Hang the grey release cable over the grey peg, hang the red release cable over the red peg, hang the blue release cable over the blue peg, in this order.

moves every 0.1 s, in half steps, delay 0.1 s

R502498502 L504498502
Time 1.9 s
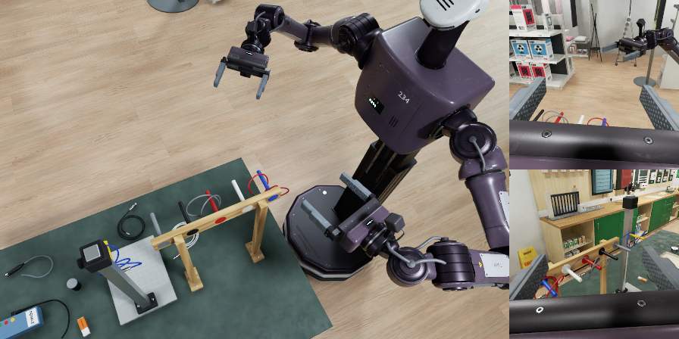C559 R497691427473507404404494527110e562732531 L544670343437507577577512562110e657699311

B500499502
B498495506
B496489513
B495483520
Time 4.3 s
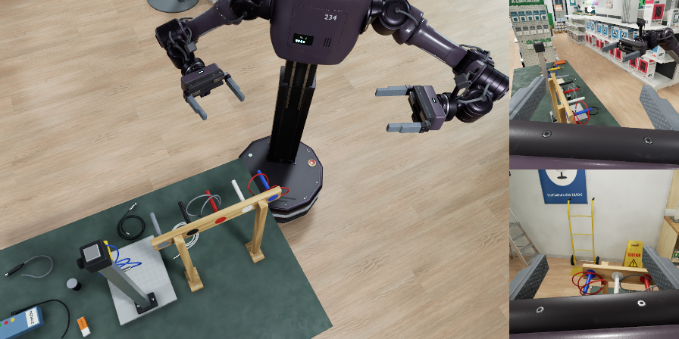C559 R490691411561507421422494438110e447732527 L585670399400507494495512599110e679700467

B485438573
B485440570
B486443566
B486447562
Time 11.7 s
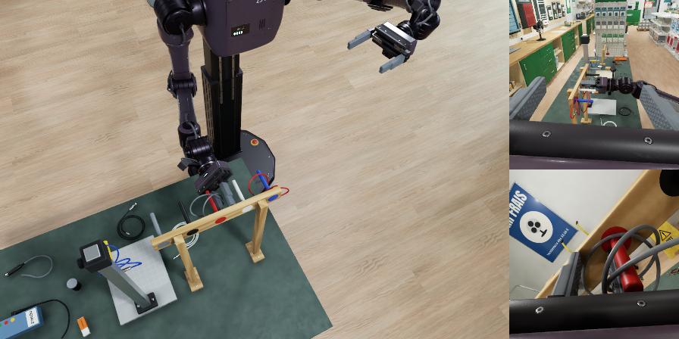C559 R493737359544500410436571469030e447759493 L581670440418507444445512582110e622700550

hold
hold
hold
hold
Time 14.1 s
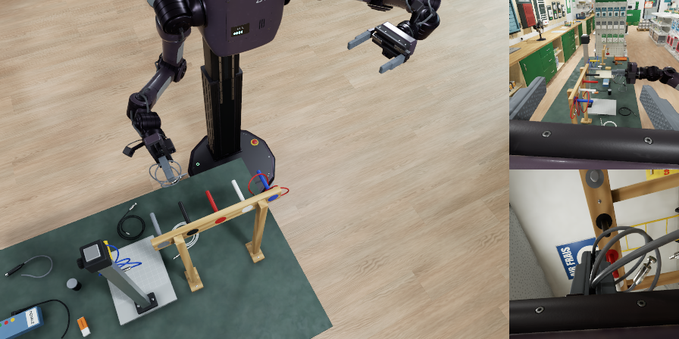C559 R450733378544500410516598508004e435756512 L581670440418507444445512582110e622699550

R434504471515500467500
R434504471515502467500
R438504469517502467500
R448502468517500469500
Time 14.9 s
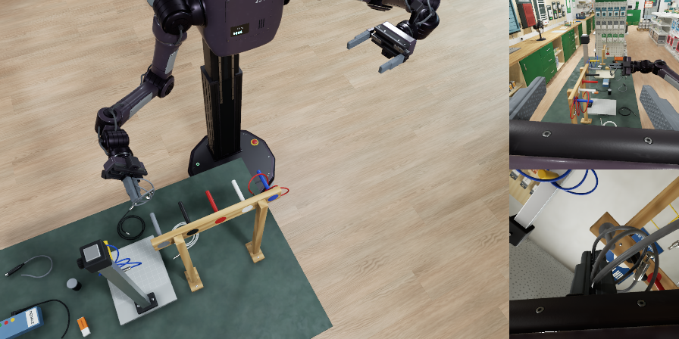C559 R430734362544500410559575529004e425756492 L580670440418507444445512582110e622699550

R505498486505502490500
hold
R500498504
hold
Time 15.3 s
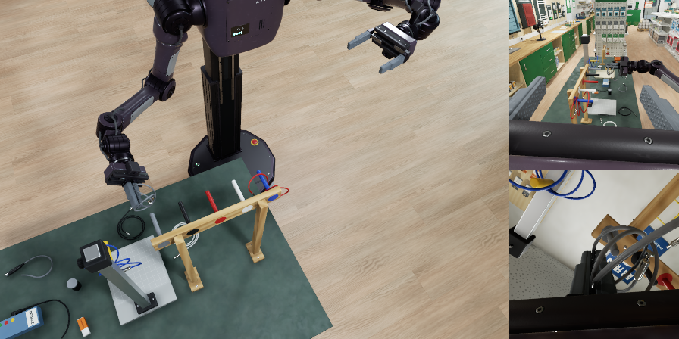C559 R431734359543500410564570530004e427756489 L581670440418507444445512582110e622699550

hold
R500500502500498500500
R505498490
R514498471
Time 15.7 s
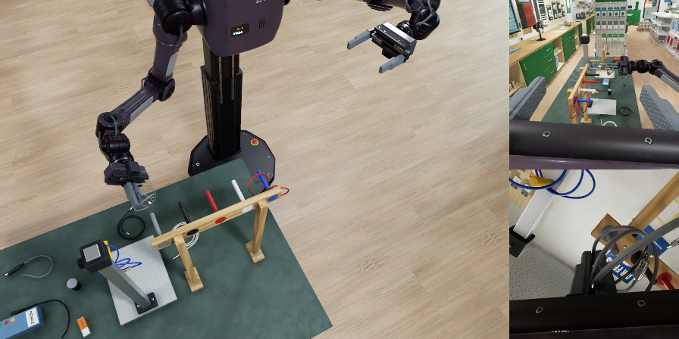C559 R432734358544500410564571531004e426756488 L581670440418507444445512582110e622699550

R524498454
R528498446
R529498442
R529498440500500500500
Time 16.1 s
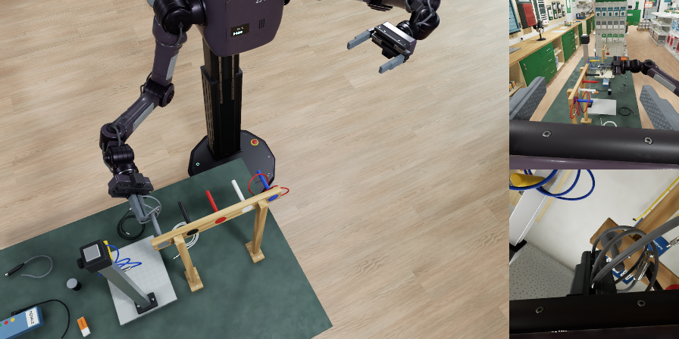C559 R438734346544500410564571531004e427754478 L581670440418507444445512582110e622699550

R524500448
R519506461
R510512475
R503516488e509498485
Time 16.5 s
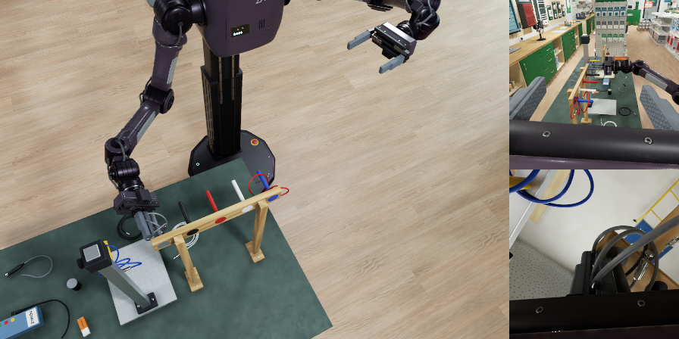C559 R442736337544500410564571531004e428752471 L581670440418507444445512582110e622699550

R500514498e509500491
R500508502
hold
hold
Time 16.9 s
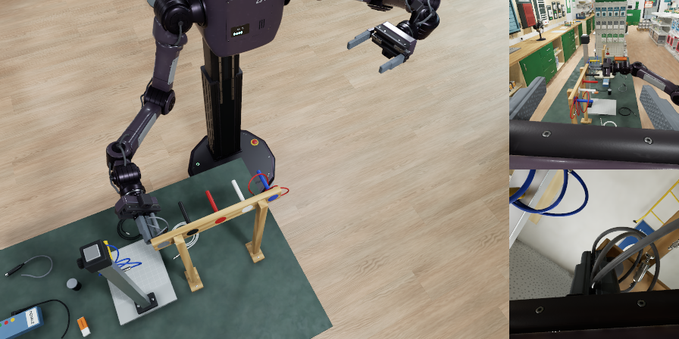C559 R442738336544500410564571531004e429752470 L581670440418507444445512582110e622700550

hold
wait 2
R500498504
hold
R500498502
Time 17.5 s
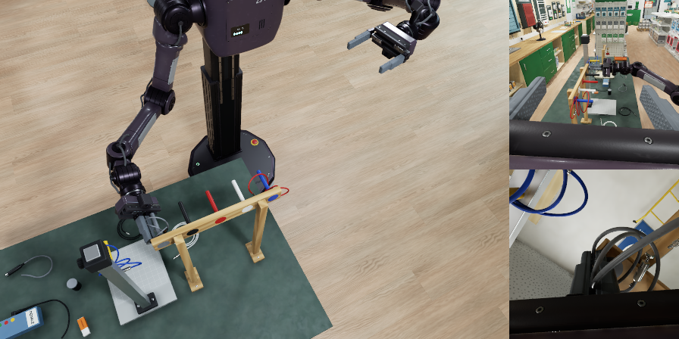C559 R442738336544500410564571531004e429752470 L581670440418507444445512582110e622700550

hold
R498498502500500500540
R498496502500500500540
R496496502500500500540
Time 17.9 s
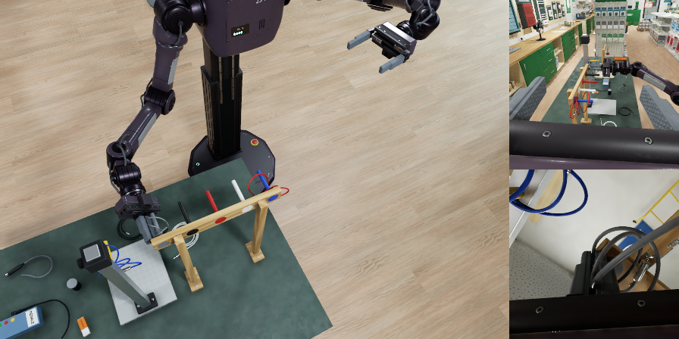C559 R442738336544500410564571531004e429752470 L581670440418507444445512582110e622700550

R496494502498500500540
R496494502498500500540
R496494500500500500540
R496494500500500500536
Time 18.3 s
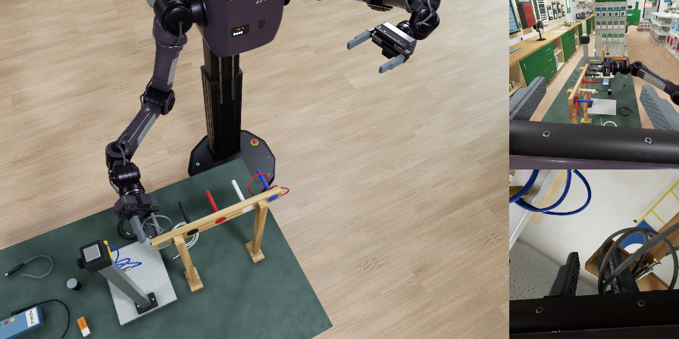C559 R442737335544500410564571531041e429752470 L581670440418507444445512582110e622700550

hold
hold
hold
hold
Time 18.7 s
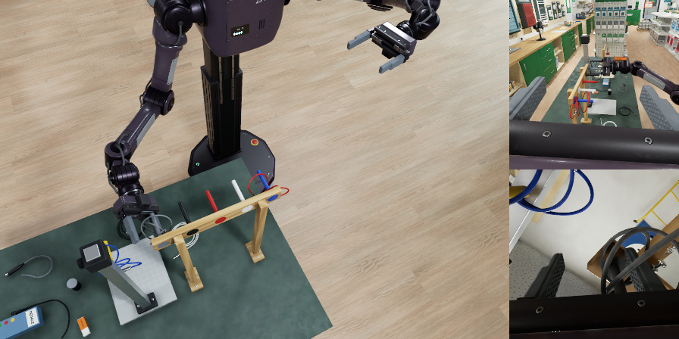C559 R441737335544500410564571531070e429752469 L581670440418507444445512582110e622700550

R488498527
R474498552
R464498571
R461498581
